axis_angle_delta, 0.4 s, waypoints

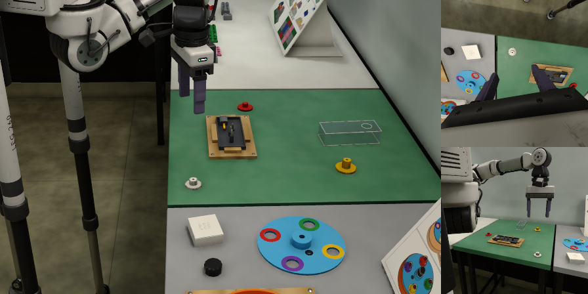R 539 -115 206, 0 0 -100, -63 78 0, 70. Base. Camera 865 -1127 735, -22 83 -52, 96 27 2

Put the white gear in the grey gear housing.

position: 0.5 -0.6 -4.5; rotation: 0.01 -0.01 1.00 33.1; gripper: 4.4
